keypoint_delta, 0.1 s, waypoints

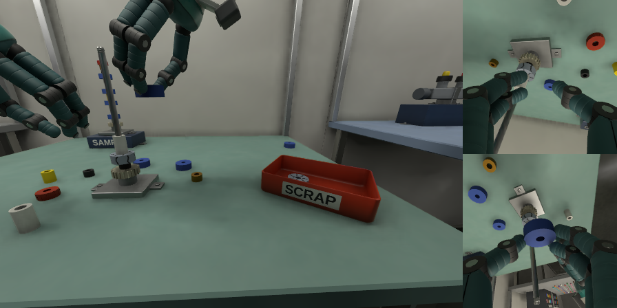R -118 -27 258, -47 88 2, -23 -10 -97, 30, tips 0 -25 146, 12 24 147, -12 19 146. L -252 34 246, 25 87 43, -96 19 19, 29, tips 0 24 145, 12 -23 147, -12 -22 147. Base. Head -19 18. Camera 164, 0 30 95, 100 0 0

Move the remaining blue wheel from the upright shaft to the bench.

R519549495497499484504502513t500502499i500494498m500502500 L515501495499499502507498495t500500500i500500500m500500500 B500500500 E501500
